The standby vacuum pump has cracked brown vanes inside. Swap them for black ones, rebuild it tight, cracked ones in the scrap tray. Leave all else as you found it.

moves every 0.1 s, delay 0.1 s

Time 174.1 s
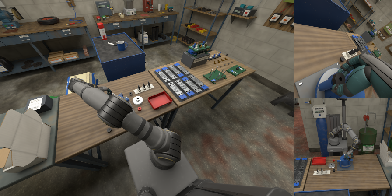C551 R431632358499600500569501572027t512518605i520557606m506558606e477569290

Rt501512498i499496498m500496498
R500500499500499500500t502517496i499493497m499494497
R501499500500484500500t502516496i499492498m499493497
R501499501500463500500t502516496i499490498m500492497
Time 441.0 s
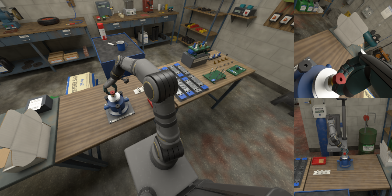C551 R445619355498600504404499471023t513520604i520554605m505555604e513553302

R500502502500566500500
R500502502500559501500
R500501501501552501500
R500502501501548501500
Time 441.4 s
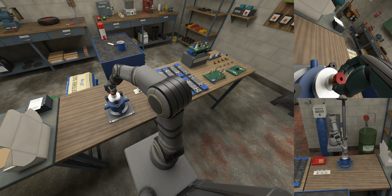C551 R446619356502600504410500544023t513521604i520555605m505556605e516548287

R500502501501547501500
R500502502501548501500
R500501502501550501500
R500501503501557500500t502514496i499492498m500491497
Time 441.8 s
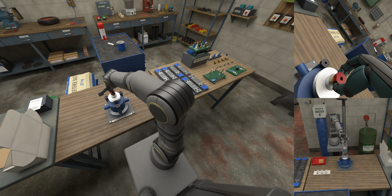C551 R446619355503600503445500583022t512522604i520556605m505557605e515547283

R501501503501565500500
R501501503502570500500
R502501502502573500500
R502501502501573499500
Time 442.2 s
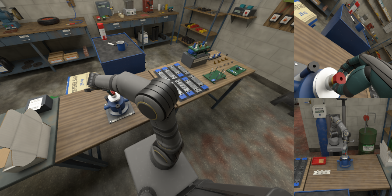C551 R446619356504600500509500600022t512521604i520555605m506557605e507550288

R502501501501574499500t502511497i499496499m500494498
R502500501500573499500t501504500i500499500m500499500
R502500500501568499500t501500500i500501500m500501500
R502499499502546501500t500499500i500502500m500502500
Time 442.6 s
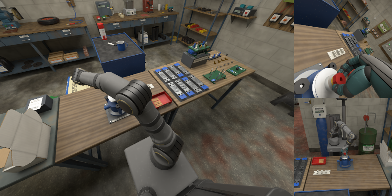C551 R446619356503600498572499570023t512520604i520555605m506556605e491560297

R501499498503518502500t500499500i500503500m500502500
R501498498503485503500t500498500i500503500m500502500
R501498498502460502500t500495500i500506500m500506500
R501498499501443501500t500496500i500506500
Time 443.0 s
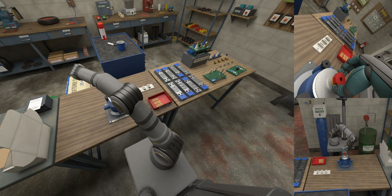C551 R446619356501600499594500534028t512518604i520558605m506559605e486565300

R501499500500435500500
R501499500500432500500
R500499500500431500500
R500500499500430500500t501500500
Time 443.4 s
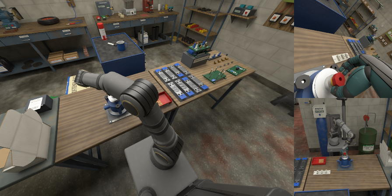C551 R446618356500600500553500585037t512514604i520564605m506564605e499553291

R500500499500431500500
R500500500500436501500
R501499501501442501500
R501498502501447501500
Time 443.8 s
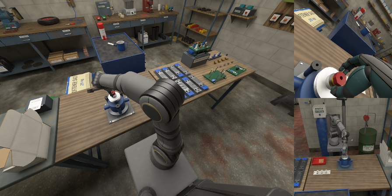C551 R446619355501600498478502598038t513514604i520564605m506564605e512548285

R501498503501450501500
R500498503501451501500
R500499503501449501500
R499499502501443501500
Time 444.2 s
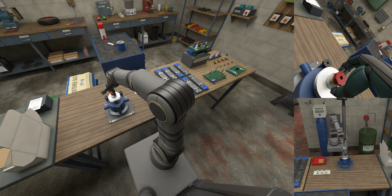C551 R446619355501600499428502570038t513514604i520564605m506564605e516547284

R498499501500437502500
R498498501500432502500
R499498501500430502500t500505500i500496500m500496500
R500499500500430502500
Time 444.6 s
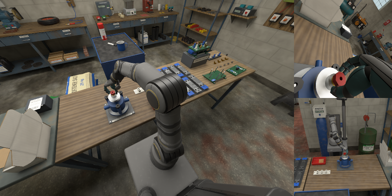C551 R446619356502600500401502511038t513514604i520564605m506565605e514550294

R501500500499440502500i500496500m500496500
R502500501499461501500t500504500i500496500m500496500
Rt500498500i500496500m500496500
R501500500500493500500i500496500m500496500
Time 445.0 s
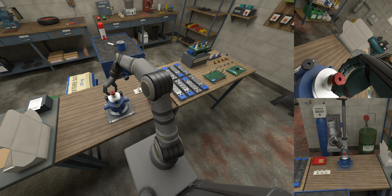C551 R446618355500600500416500446029t513518604i520560605m506560605e510558309

Ri500496500m500496500
Ri500496500m500501500
Rt500504500i499500500m500499500
Rt500511498i499497499m499496498
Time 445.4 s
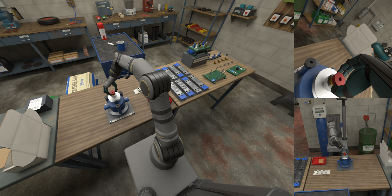C551 R446618355500600500420500440028t513516604i521556605m506557605e509559310

Rt501516497i499494498m499493498
R501500500500504500500t501510498i499495499m500495499
R500500500500522500500t500511498i499494499m500494499
R500501500500543500500m500494498
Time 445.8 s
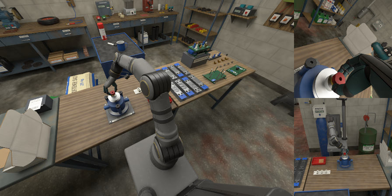C551 R446618355500600500418500442024t513520604i520556605m505556605e509559310

R500501501500559500500
R501501501500566500500t501512498
R501501501500567500500t502513497
R502501501500565500500t502515496i499494498m500493498
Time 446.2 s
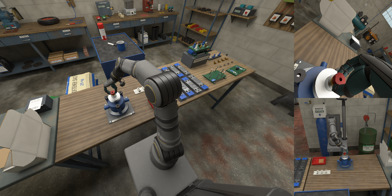C551 R446619356501600500400501502023t512519604i520555605m505556605e513551298

R502501501500560500500t502515496i499493498m500492497
R501501501501555501500
R501501501501551501500
R501501500501549501500m499491497
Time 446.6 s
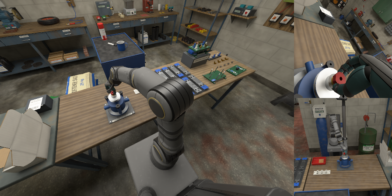C551 R446619356501600499423501564023t512521604i520556605m506557605e516547286

R500501501500549500500
R501501501501551500500
R501501501501557499500
R501501501501563499500
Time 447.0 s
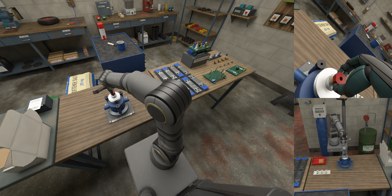C551 R446619355499600498468501595023t512521604i520556605m505557605e514547283

R501501501501568499500
R501501501501570499500
R501500501501571498500
R502500500500571498500t502510498i499494498m500494498
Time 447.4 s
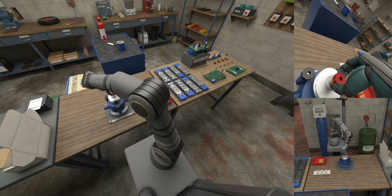C551 R446619356498600499541501591023t512521604i520556605m505556605e504551289

R501500500500571498500t501503500i500499500m500498500
R501500499500565499500t500500499i500501500m500501500
R501500499500544499500t500499500i500502500m500502500
R501499499499516499500t500499500i500503500m500502500
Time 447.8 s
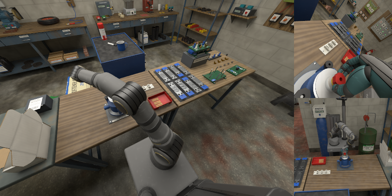C551 R446619356499600501593501537025t512519604i520556605m505558605e489562298

R501499499499482499500t500498500i500503500m500502500
R501499500500454499500t500495500i500507500m500506500
R501499500500436500500t501496500
R501499499500426500500m500504500
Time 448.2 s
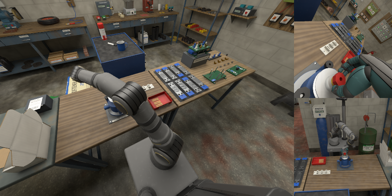C551 R446619356500600500588500547031t512517604i520560605m505561605e489562297

R501499499500423500500
R500499499500423500500
R500500499501427500500
R500500499501432500500
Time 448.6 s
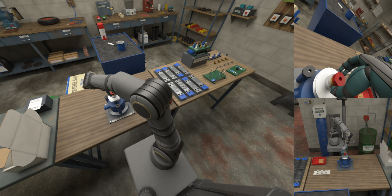C551 R446619356500600499514501599038t513515604i520565605m505565605e505550288

R501500500501438501500
R501499501501444501500
R501498503501449501500
R500498503501450501500
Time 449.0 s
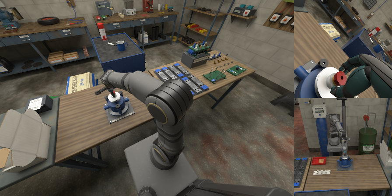C551 R446619355501600499447502585038t513514604i520565605m505565605e515547283

R500498503501449501500
R499498502501447501500
R499499502500441501500
R498498501500434502500
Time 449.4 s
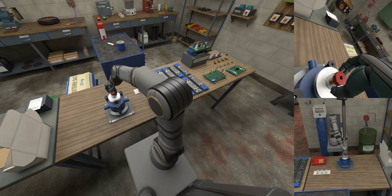C551 R446619355502600500410502543038t513514604i520565605m505565605e516548287

R499499501500427502500t500505500i500495500m500495500
R499499500500423502500
R501500501500435501500i500495500m500495500
R502500501499458501500t500504500i500495500m500495500
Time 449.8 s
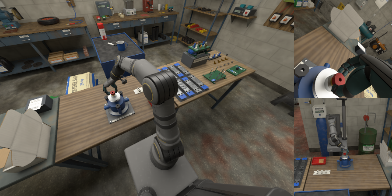C551 R446618355501600500403501475031t513517604i520561605m505561605e512553302

Rt500499500i500495500m500495500
Ri500495500m500495500
R500500500500498500500i500497500m500499500
Rt500506499i499498499m500497498
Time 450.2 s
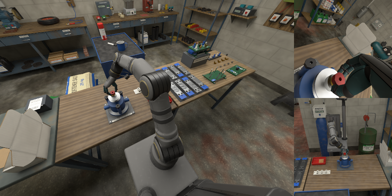C551 R446618355500600500419500442027t513517604i520556606m505556606e509559310

Rt500513497i499495498m500495497
R501500501500504500500t501518496i499493498m500492497
R501500500500525500500t501516496i499493498
R500499500500548500500i499493498
R500500501500566500500t500510498i499495499m499495498
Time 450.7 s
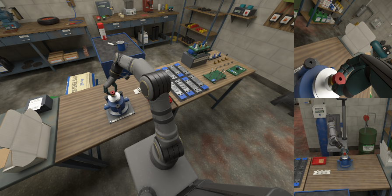C551 R446619355500600500415500447023t513520604i520555605m506556605e510558308

R501500501500573500500
R501500501500570500500i499496499
R502499501501563501500t501512497i499495498m500494498
R502500501501557501500t502513497i499494498m500493498
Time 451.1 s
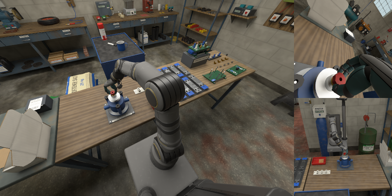C551 R446619356501600499402501520023t512520604i520555605m505556605e514549292

R501500501501553501500t502515496i499493498m500492497
R501500501500551501500t502514497m500491497
R500500501500550500500t502513497i498492498
R500499501501553500500
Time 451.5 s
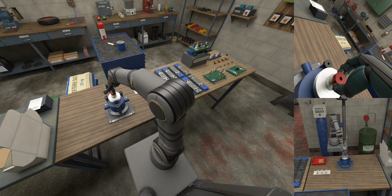C551 R446619355500600499432501574023t512521604i520556605m505557605e516547284

R501499501501559499500
R501499501502565499500
R501499502502572499500
R501499501502576499500
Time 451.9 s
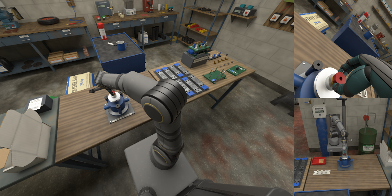C551 R446619355500600498479502598023t513521604i520556605m505557605e511548285

R502499501501578499500
R502500500501579499500t501507499i500496499m500495499
R501500500500579499500t500501500i500501500m500501500
R501500499500564498500t500500499i500502500m500502500
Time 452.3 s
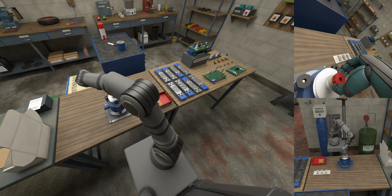C551 R446619356499600499559501581023t513520604i520555605m505556605e496556293

Rt500499500i500503500m500502500
R501500499500504499500t500498500i500503500m500502500
R501499499500470500500t500497500i500503500m500502500
R501499500500446500500t500496500i500506500m500506500
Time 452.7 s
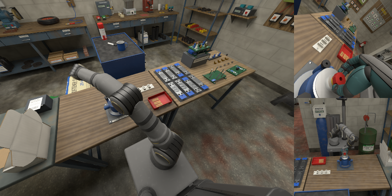C551 R446619356500600500596500530028t512519604i520559605m506559605e486565300

R501499500500432500500i500505500m500505500
R501499500500426500500
R501499500500423500500
R500499499501425500500
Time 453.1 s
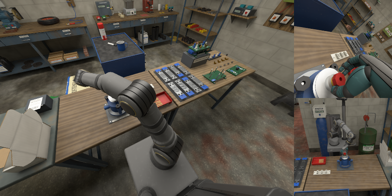C551 R446619356500600499565501576036t512515604i520564605m506564605e498554292

R500499499501429501500
R500500499500434501500t500499500
R501499500500440501500
R501498502501446501500
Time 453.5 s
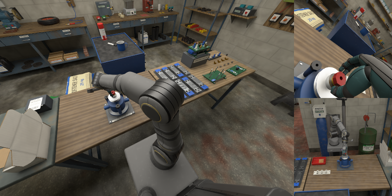C551 R446619355501600498479502598037t512515604i520565605m506565605e512548284

R500498503502450501500
R500499503501451501500
R500498503501450501500
R499498502501448501500
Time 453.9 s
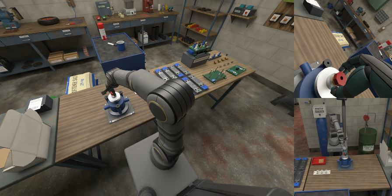C551 R446619355501600499428502570038t512514604i520565605m506565605e516547284

R499498501500440502500
R499499501500432502500t500502500i500498500m500497500
R499499501500426502500t500505500i500495500m500495500
R500499501500426502500m500495500
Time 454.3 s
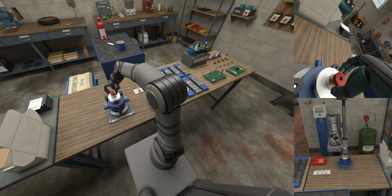C551 R446619356502600500401502513038t512514604i520564605m506564605e514550294

R501500501500445501500t500504500i500496500m500494500
R502500501499468501500t500504500i500496500m500494500
Rt500499500i500496500m500494500
Rt500498500i500496500m500499499
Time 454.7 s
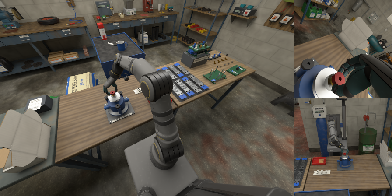C551 R446619356500600500414500449027t513519604i520559605m506558606e510557308

Ri500495500m500500499
Rt500503500i500499500m500497499
R501500500500511500500t501510498i499497499m500494498
R500500500501534500500t501513498i499496499m500492498
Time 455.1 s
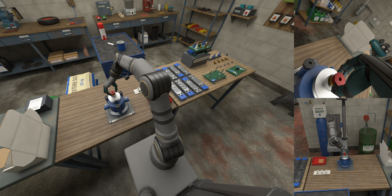C551 R446619355500600500416500446027t513517604i521556606m506557605e509558309

R501500500500556500500t501509498m500494498
R501500501500570500500t501510498i499496499m499493498
R501500501500571500500t501511498
R502499501500565500500t501512497i499496498
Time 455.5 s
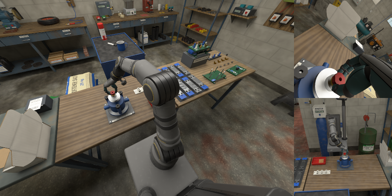C551 R446619356501600500400501492024t512519604i520555605m506556605e513551298

R502500501501558500500t501514497i499495498m500492497
R502500501501554501500t502515496i499493498m500490496
R501499500501551501500
R500499500500549501500t501513496
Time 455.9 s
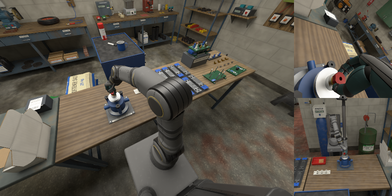C551 R446619356501600499419501558023t513521604i520556605m505556605e516547286

R500500500500550501500t501513497
R500499500501555500500
R501499501502562499500
R501499501502568499500
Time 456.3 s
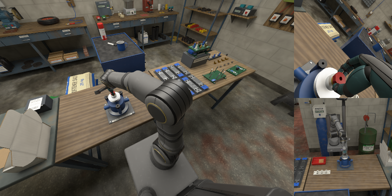C551 R446619355500600498462502593023t513521604i520556605m506557605e514547283

R501499501502573499500
R501499501502576499500
R501499500501578499500t500511497i499494498m499492497
R501499500501578499500t500505499i500498500m500497499
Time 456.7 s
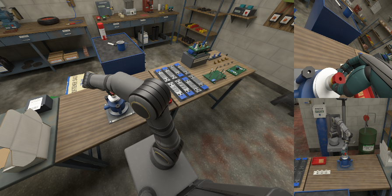C551 R446619356499600499539501592023t513520604i520555605m506556605e502552289

R501500499500575499500t501500500i500501500m500501500
R501500499500553499500t501500500i500502500m500502500
R500500499500526499500t501499500i500503500m500502500
R501500499500491499500t500498500i500503500m500502500
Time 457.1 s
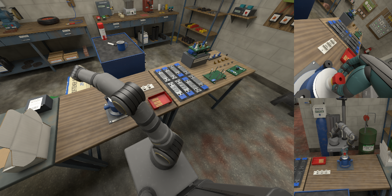C551 R446619356499600500591501541025t512519604i520556605m505557605e487564299

R501499499500464500500t500495500i500506500m500506500
R501499500500444500500i500506500m500506500
R501499500500435500500
R501499500500431500500
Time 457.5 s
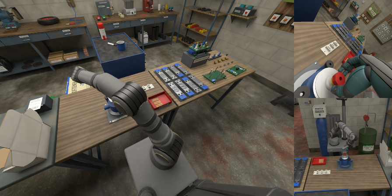C551 R446619356500600500583500556035t512515604i520563605m505563606e491559296

R500499500500430500500
R500499499500429500500
R500500499501430500500
R501499500501435501500
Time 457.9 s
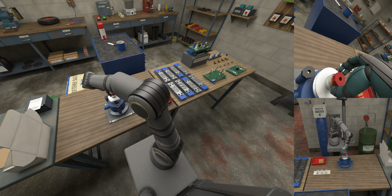C551 R446619356500600499519501598038t512514604i520565605m505565606e506550287

R500499500501441501500
R500498502501446501500
R500498503501449501500
R501499503501451501500
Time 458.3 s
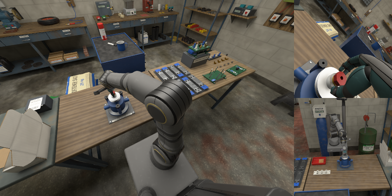C551 R446619355501600499451502587038t512514604i520565605m505565606e515547283

R500498503501449501500
R500499502501443501500
R499499501500436501500
R498498501500431502500
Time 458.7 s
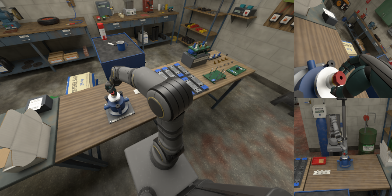C551 R446619356502600499416502554038t512514604i520565605m505565606e515548287

R498498500500429502500t500504500i500497500m500496500
R500499501500428502500t500505500i500495500m500494500
R501500500499435501500t500505500
R502500501499455501500t500504500i500496500m500494500
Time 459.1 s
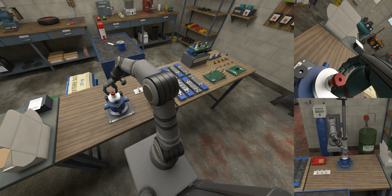C551 R446619355501600501404501472033t513517604i520562605m505562606e511554302

Rt500499500i500496500m500494500
Ri500496500m500494500
Ri500496500m500499499
Ri500496500m500500499
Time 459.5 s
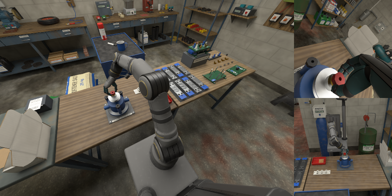C551 R446619355500600500422500437027t513517605i520557605m505556606e508560311

Ri500498500
R501500500500516500500t500506499i499498499m500495499
R501500501500537500500t501512498i499495499m500492498
R501500501500556500500t501518496i499493498m500490497
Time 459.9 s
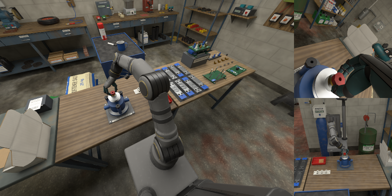C551 R446619355500600500418500443025t512518604i520555605m505555605e508559310

R501500501500566500500i499493498
R501500501500569500500t502517496i499492498m499490497
R502500500500569500500
R502500501500565500500
